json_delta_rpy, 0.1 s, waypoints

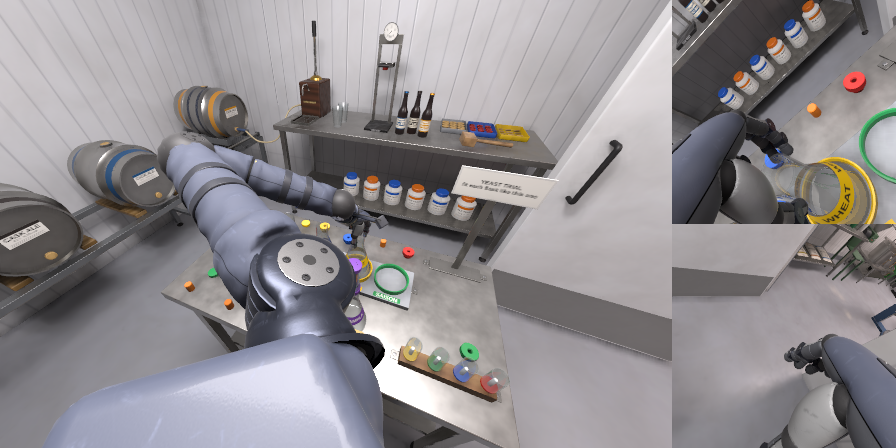R 516 -81 444, 0 0 -100, 100 0 0, 96, tips 15 -12 123, 21 106 124, 4 106 125, -13 107 122, -28 104 102. L 282 560 180, 0 0 -100, -70 -71 0, 45, tips 15 -17 124, 24 -77 125, 6 -77 125, -10 -41 61, -22 -40 55. Head 75 41. Camera 73 82 692, 20 73 -66, 96 -27 0

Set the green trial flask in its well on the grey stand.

{"right": {"position": {"x": -0.1, "y": -0.1, "z": -0.8}, "rotation": {"roll": 0.0, "pitch": 0.0, "yaw": -0.5}}, "left": {"position": {"x": -0.7, "y": -0.5, "z": 0.6}, "grip": 0.46, "thumb": {"thumb_x": 0.2, "thumb_y": -0.4, "thumb_z": 0.0}, "index": {"index_x": 0.0, "index_y": -0.2, "index_z": 0.0}, "middle": {"middle_x": 0.0, "middle_y": 0.2, "middle_z": 0.0}, "ring": {"ring_x": 0.0, "ring_y": -0.1, "ring_z": 1.1}, "little": {"little_x": 1.0, "little_y": 1.0, "little_z": 4.0}}, "head": {"pan": -0.1, "tilt": 0.0}}
